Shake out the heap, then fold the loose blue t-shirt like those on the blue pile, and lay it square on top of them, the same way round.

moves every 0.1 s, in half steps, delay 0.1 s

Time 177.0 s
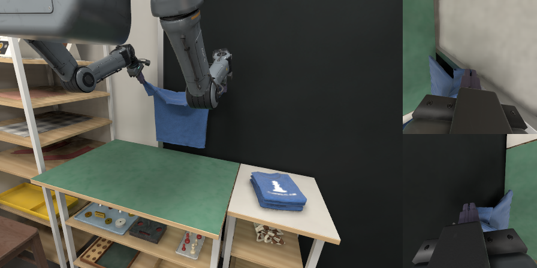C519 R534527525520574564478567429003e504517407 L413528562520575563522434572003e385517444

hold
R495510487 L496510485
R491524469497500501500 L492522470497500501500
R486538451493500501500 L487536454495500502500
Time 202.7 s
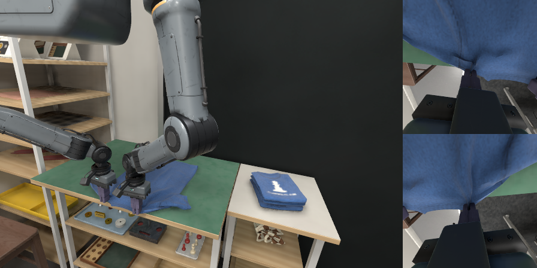C519 R448635405500600500598500479004e499531348 L411635420500600500592500462004e347530379

L499500502
hold
R502502501
hold
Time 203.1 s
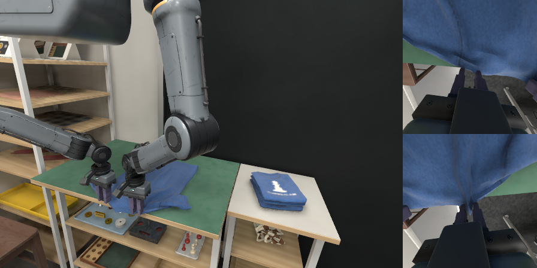C519 R449635405500600500598500479024e499531348 L410635420500600500593500462029e347530379

hold
hold
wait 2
R498482499500500500505 L499482497500500500505
R499462497499500502506 L498464495500500500506
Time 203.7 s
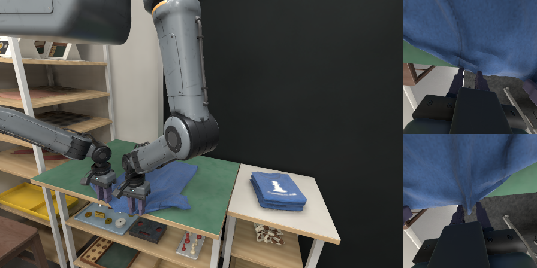C519 R448635405501600500598499479030e499531349 L410635420500600500593500462030e347530379

R501450494 L496450494
R504444495500502500511 L495444496500500500512
R504446502503504499500e523490484 L496448500503500499500
R509454504505506498506 L496456503505502498506
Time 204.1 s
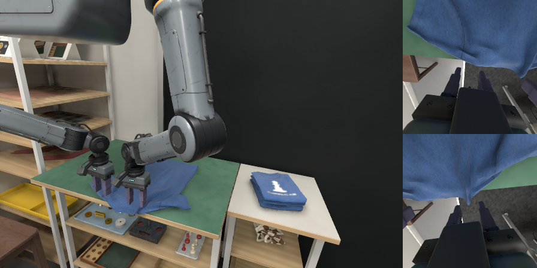C519 R449625404500600500598500478042e502529343 L410625419500600500593500462041e342528377

R518460509507508499500 L495460506507502499500
R522462510507510499506 L493460510507504499506
R531462515507510499500 L491462514507504499500
R537464520507508499506 L490464517507502499506
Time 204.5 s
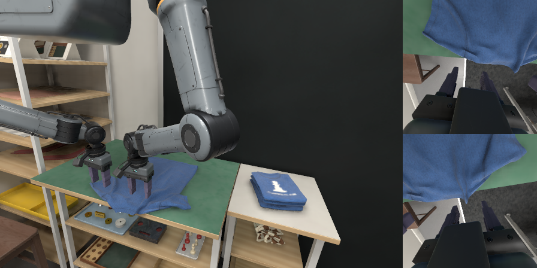C519 R453614407501600506596501472054e508527341 L408614421501600505592501460053e334526379

R544468523507508499500 L491466518508502497500
R551468527507510499506 L488470521508504497506
R559472530507510499500 L486472524507504499500
R563474535508508497506 L487474527505502498506
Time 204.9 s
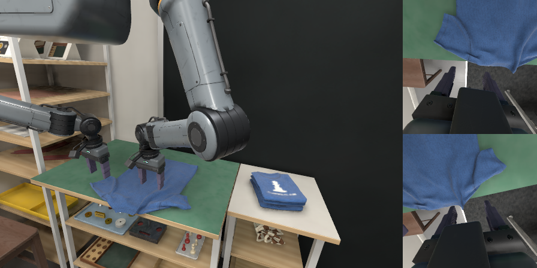C519 R462607411502599510594502466066e512524336 L406607424503599511591502458065e328524383

R569478537508508497500 L487478532505502498500
R576482541507510499505 L484482534507504499506
R580486545507510499500 L482486538507504499500
R582490546505508498503 L481488540507502499500
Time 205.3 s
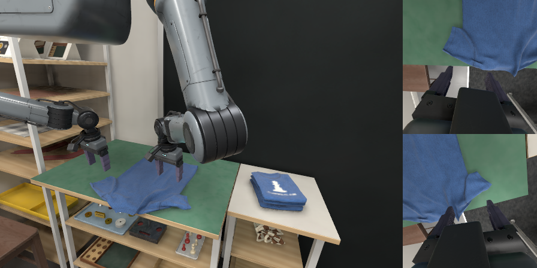C519 R480602421504599517591503459077e509523331 L402602432505599516590503456077e324522383

R569494536505508498500e486508506 L487494532505502498500
R548496525e500504509 L490498522505502498500
R527498513503502499500e501502507 L495500511
L497500505500500500506
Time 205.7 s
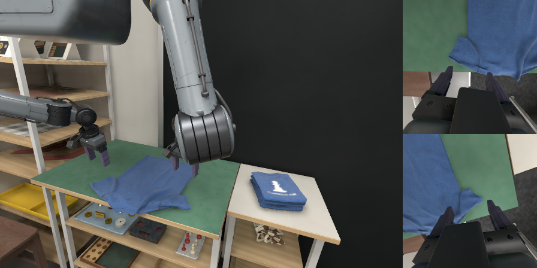C519 R493600428506598520589504455080e505525332 L400600438506598520589504455077e323521382

hold
hold
hold
L500500500500500500506
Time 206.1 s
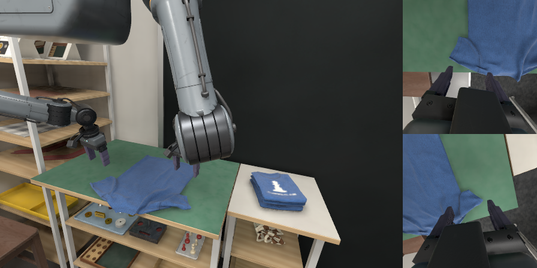C519 R493600428506598520589504455080e505525332 L400600439506598520589503455080e323521381

L500500500500500500497
hold
hold
B500498502
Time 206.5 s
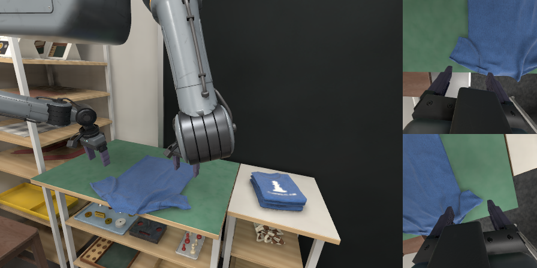C519 R493600428506598520589504455080e505525332 L399600439506598520589503455080e323521381

B499493508
B499485517
B499476526
B499468535
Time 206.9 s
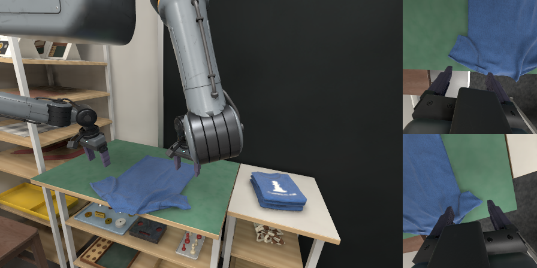C519 R494601429505598520590504457080e509525333 L400600437505598520590504457080e326521377

B499461542
B499454549
B499449556
B499444562
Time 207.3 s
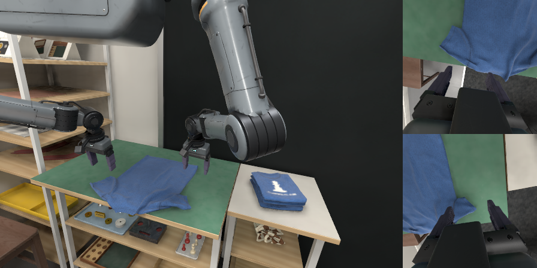C519 R504601434502598521596504471080e530525340 L410600428503598520596503471080e342521360

B499440566
B499436569
B500433572
B500432574
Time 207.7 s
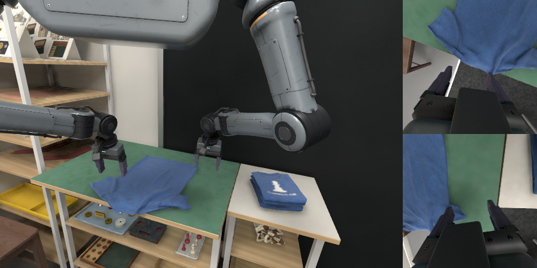C519 R516601442498598521600504491080e559525355 L425600417498598520600503492080e372521337

B500432575
B500432574
B500433573
B499436570
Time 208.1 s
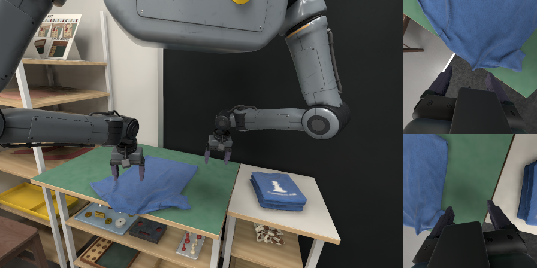C519 R526601455493598520599504515080e589525380 L444600409494598519599503515080e410521319

B499440566
B499444561
B499449555
B499455549
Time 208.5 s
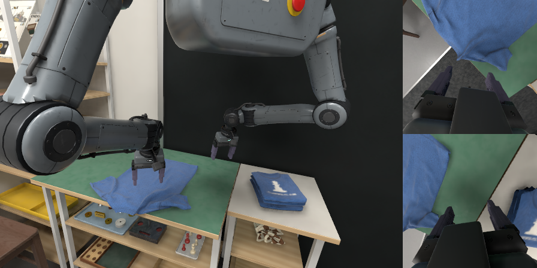C519 R533600467489598518594504534080e610525408 L461600406490598518594503535080e448521311

B499462542
B499469535
B499476526
B499484517
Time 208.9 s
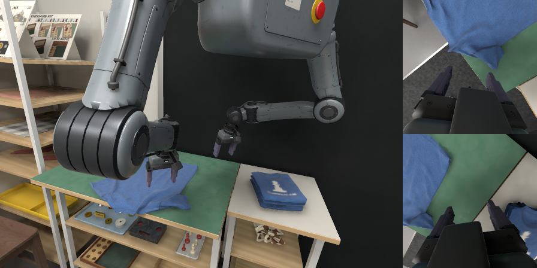C519 R535600476487598516589504546080e620525428 L472601406488598517589503546080e472521310

B500492509
hold
hold
hold
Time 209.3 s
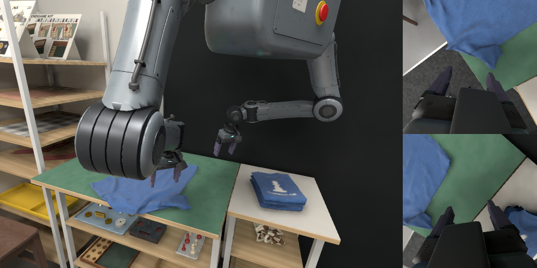C519 R535600478487598516588504548080e622525433 L474600406487598516588504548080e478521311

hold
hold
hold
R489498508498506499497 L507498503498506499496
R479498516496514498491 L515498510496514498491
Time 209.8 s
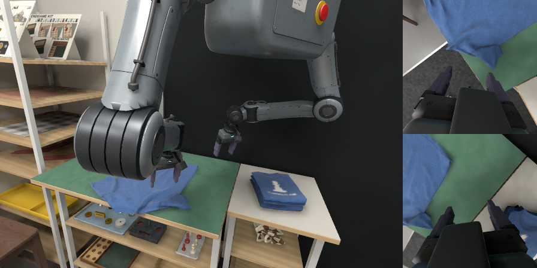C519 R536600477487598516588504548080e622525433 L474600406487598516588503548080e478521311

R468498525495522497500 L522496515494522499500
R463496531494528499486 L530496517494528499485
R459494534492530498500 L532496517492530498500
R459496534493528497487 L532496517493528497493
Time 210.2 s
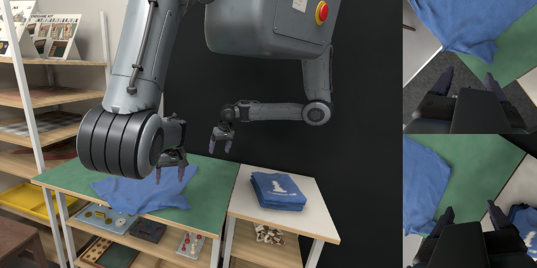C519 R529600483490599514594505533073e610530430 L479600409490599514594504533067e477523314

R459496534493528497500 L532494517493528497500
R459494534493528497494 L533496518492528498494
R458494533492528498500 L532496517492530498500
R458494533494530499494 L532494517493530497495
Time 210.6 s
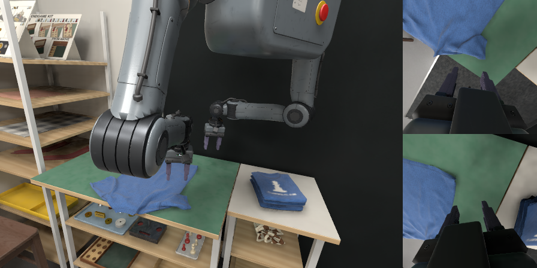C519 R520599490495599509599504511054e594533432 L486599413495599509599504511054e478526320

R460496532495530497500 L532496516493528497500
R460496532493528497495 L532496517492528498494
R458494533492528498500 L531494519492530498500
R460494532494528499497 L530494517493528497500
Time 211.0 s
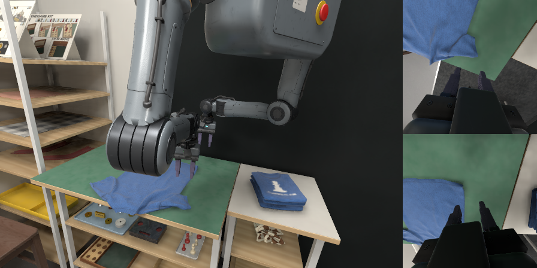C519 R511598497498600504599502488043e581533438 L493598417498600504599503488043e480529326

R468496525495522497500 L525496512495522497500
R480496515496514498500 L516498508496514498500
R488498507 L507500503498506499500
R497500501500502500500 L503500499500502500503
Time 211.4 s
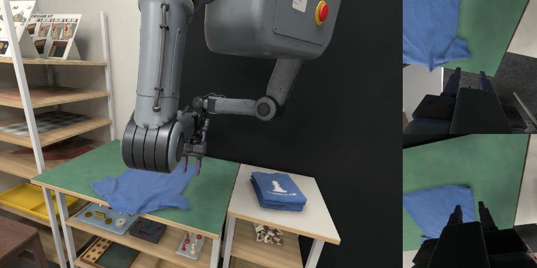C519 R503597503500600500596500472040e571532444 L498597420500600500596500471043e484530331

hold
R500500500
hold
L500500500500500500503
L500500500500500500503
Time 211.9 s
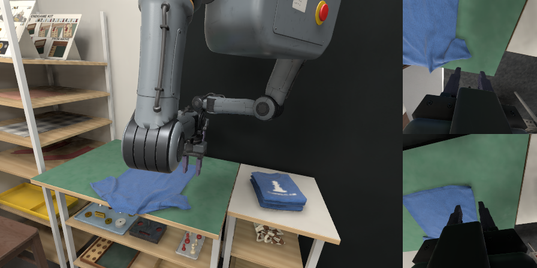C519 R503597503500600500596500471040e571532444 L499597420500600500596500471043e484530331

L500500500500500500503
L500500500500500500503
L500500500500500500495
hold
hold
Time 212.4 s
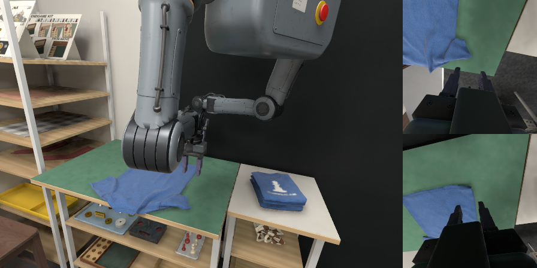C519 R503597503500600500596500471040e571532444 L499597420500600500596500471046e484530331

L500500500500500500505
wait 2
R500504500 L500504500
R500514500e501514503 L500516500e501516503
R500530500e499532502 L500530500e502532501
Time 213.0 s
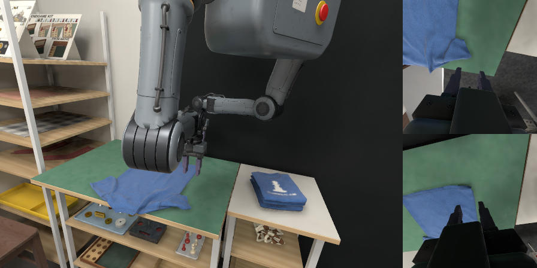C519 R503597503500600500596500471040e571532444 L499597420500600500596500471041e484530331

R502542501e500542500 L499542502e502542501
R501552498e499542502 L500550500e499542502
R500550500e499540502 L500548500e499542502
R500540500e500540500 L500542500e500540500
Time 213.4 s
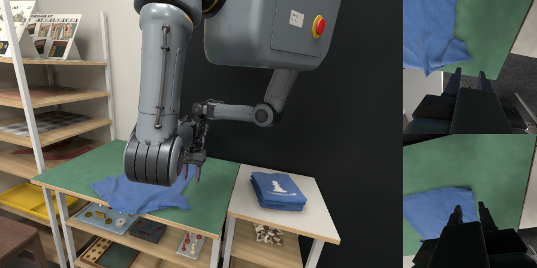C519 R503607503500600500596500471040e571540445 L499606420500600500596500471041e484539331

R498538499e500540500 L500540500e501540498
R500540500e500540500 L501540498e501540498
R500540500e500540500 L501540498e500540500
R500538500e500540500 L500538500e500540500
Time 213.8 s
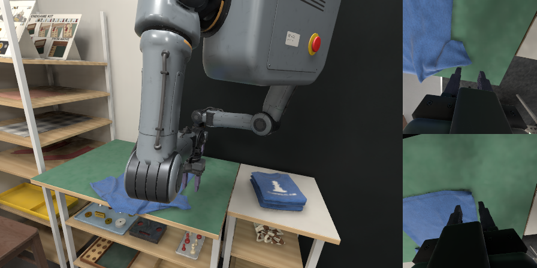C519 R503616503500600500596500471040e571549445 L499616420500600500596500471041e483548331

R500534500e499540497 L499534502e503540499
R500522500e500536496 L500522500e505536498
Le503518499
hold
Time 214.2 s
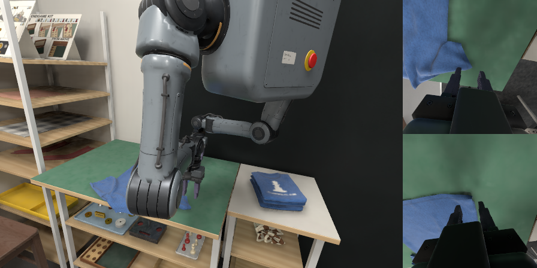C519 R503623503500600500596500471040e571558444 L499623420500600500596500471041e484556331

hold
hold
L500502500
R500506500500500500503 L500506500
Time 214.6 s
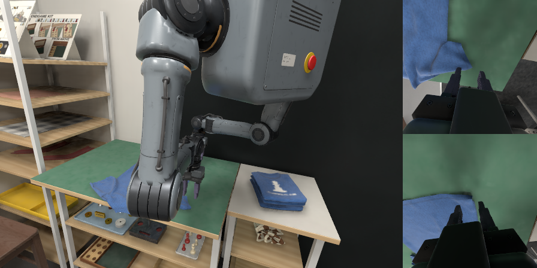C519 R503623503500600500596500471040e571558444 L499623420500600500596500470041e484557331

R502516496 L500516500
R501528494500500500496 L500526500
R502538492 L500536500498500499500
R501540494 L500542500
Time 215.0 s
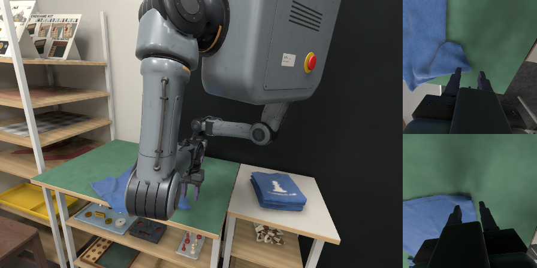C519 R503628502500600500596500471043e571558444 L498627420500600500596500471041e483557332

R501538498 L502540501e497502507
R500532500 L500532500e498500504
R500522500 L500522500e498500504
R498514499 L500514500e496500503
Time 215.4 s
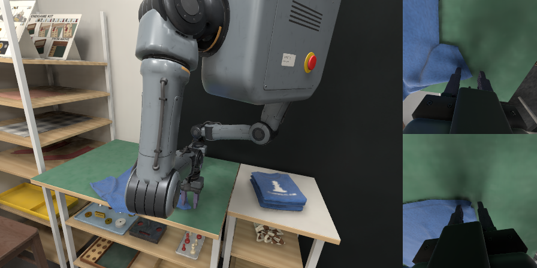C519 R503635502500600500596500471036e571558446 L499635420500600499596500471041e482557334

Le497500501
hold
R502500501
hold
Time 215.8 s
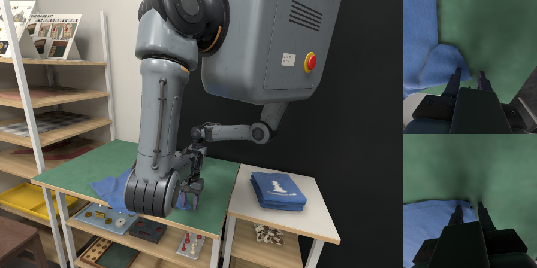C519 R503637502500600500596500471036e571557446 L499637420500600500596500471041e482557334

hold
R500502500 L500502500
R500506500 L500504500
R500506500
R500502500500500500493 L500502500500500500491
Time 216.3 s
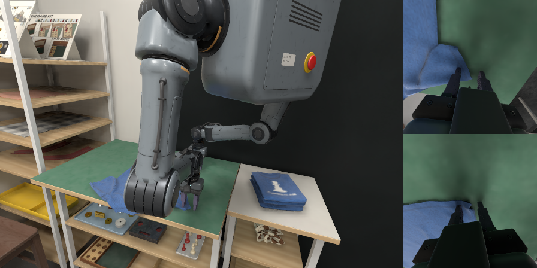C519 R503637502500600500596500471036e571557447 L499637420500600500596500471041e482557334

R497502501
R496502500501500498486 L500502500500500500483
hold
R500502500500500500490 L501500498500500500479
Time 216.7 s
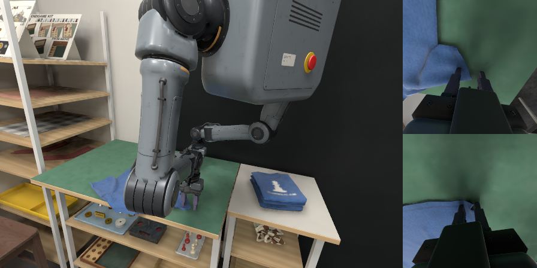C519 R503637502500600500596500471022e570557447 L498637420500600500596500471037e482557335

R497504501500500500490
R496504500498500499495 L501504498500500500492
R496504500
R498504499500500500495
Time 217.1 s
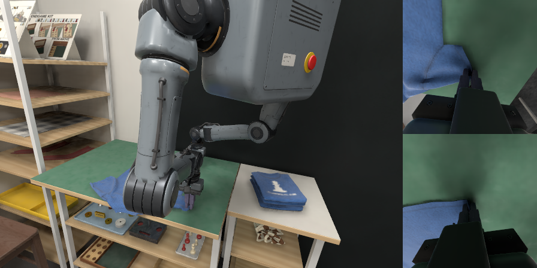C519 R502638502500600500596500471005e569557448 L498637420500600500596500471007e481557335

R497504501 L503504499
R497504501
hold
R498504499
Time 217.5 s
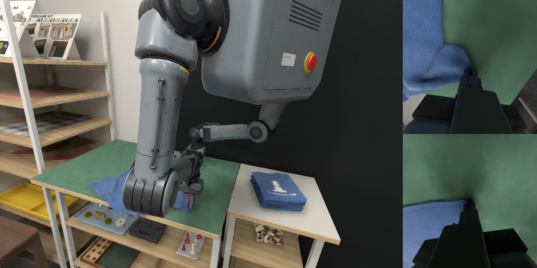C519 R501638502500600500596500471003e569557448 L498637420500600500596500471007e481557335

hold
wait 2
R500502500 L505502494
R500498500 L510498489
R500496500 L511496486
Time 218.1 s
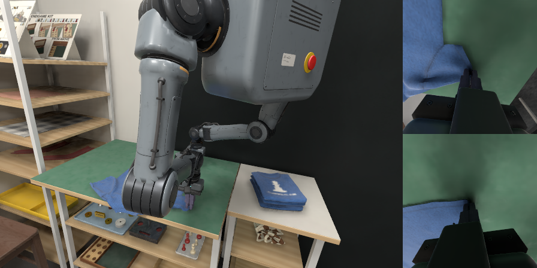C519 R501637503500600500596500471003e569557448 L499637419500600500596500471006e481557334

R500494500 L511494486501500498495
R499492502 L511492487
R499492502 L510492489
L505496494
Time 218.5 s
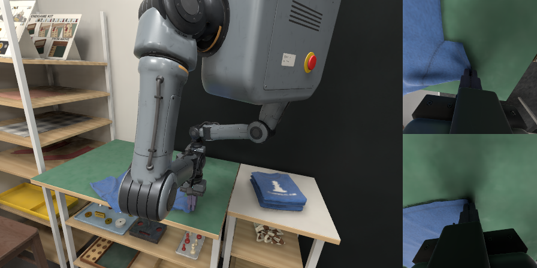C519 R501636503500600500596500471003e569557448 L501636416500600500596500471003e480557331

hold
hold
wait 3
R500496500 L497484501
R500492500 L495468502
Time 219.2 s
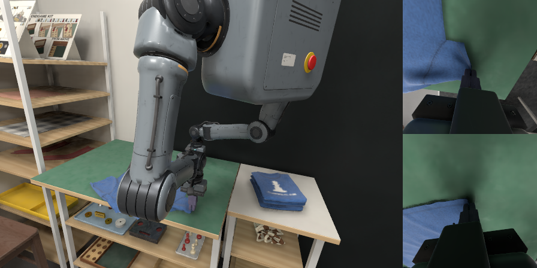C519 R501636503500600500596500471003e569557448 L502635415500600500596500471003e480556331

R497488501 L488456501
R495486502500502500500 L482450505497500501500
R492486503 L474448508
R491486505 L468450511
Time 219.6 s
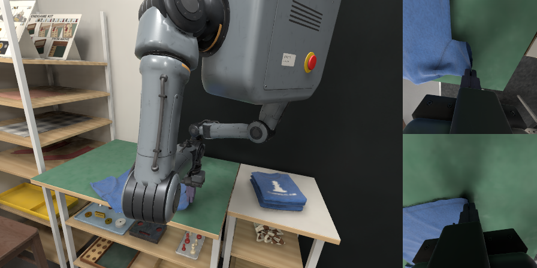C519 R501633503500600500595500470003e569557447 L498624416500600500596500470003e483556329

R489488504 L461456512
R488488506 L454462513
R487490505 L450466516
R487492505 L447470517
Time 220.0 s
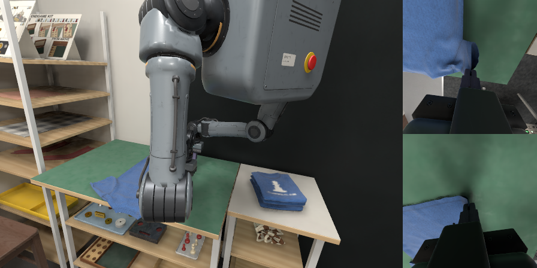C519 R498630504500600500595500470003e567556448 L489615419500600499596499471003e490556329

R486494506 L446476516
R486494506 L446482516
R484494506 L443486517
R484496506 L442490519
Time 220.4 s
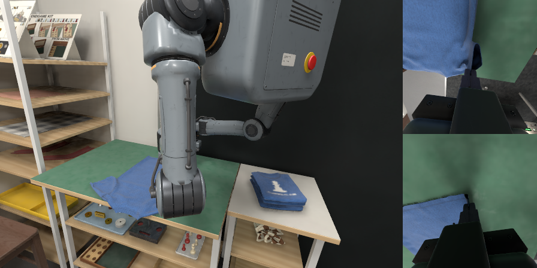C519 R495629505500600500595500470003e564555450 L477610423500600499596499471003e495557334

R484498506 L441494521
R484500506 L440498518
R484500506 L441502516
R484500506 L443508517
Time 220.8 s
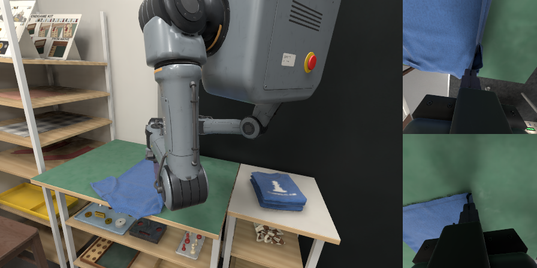C519 R491628507500600500595500470003e561554452 L464609427500600499596499470003e496559343

R484502506 L442512519
R484504506 L443514517
R486504506 L444520515
R488506506 L447528514
